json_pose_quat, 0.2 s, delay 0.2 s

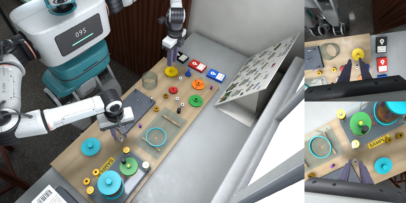R 444 -116 61, 0 -1 -100, -50 -87 0, 30. L 356 325 115, 0 -1 -100, -10 100 -1, 28. Base. Camera 820 -324 909, -38 42 -82, 73 68 0
{"right": {"position": [0.444, -0.116, 0.061], "rotation": [0.003, 0.966, -0.258, 0.002], "gripper": 0.030}, "left": {"position": [0.356, 0.325, 0.115], "rotation": [0.001, -0.049, 0.999, -0.003], "gripper": 0.028}, "base": [0.000, 0.000, 0.000]}

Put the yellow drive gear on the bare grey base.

{"left": {"position": [0.349, 0.341, 0.085], "rotation": [0.001, -0.054, 0.999, -0.001]}}
